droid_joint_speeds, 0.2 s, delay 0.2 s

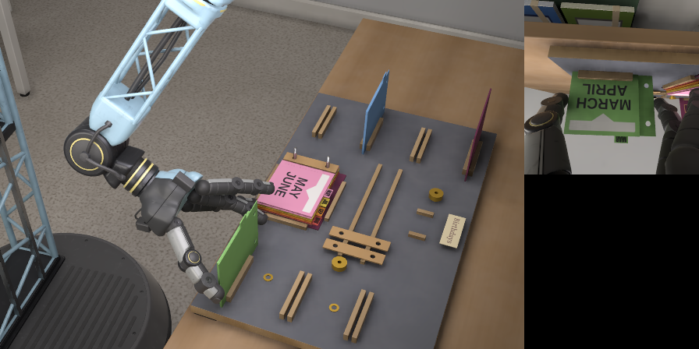R joints 2 91 -19 120 -7 -88 -71, 582 -188 78, 83 -9 -55, 11 99 0, 151, tips 0 -88 176, 30 125 157, 0 86 179, -30 124 157. Torso joints 851. Camera 867 -978 1002, -21 71 -67, 96 28 -1

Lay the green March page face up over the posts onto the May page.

[0.00, 0.00, 0.00, 0.00, 0.00, 0.00, 0.00, 0.12, 0.000, 0.000, 0.000, 0.000, -0.005, 0.005, 0.000, 0.008, -0.001, 0.000, -0.005, 0.005, 0.000]
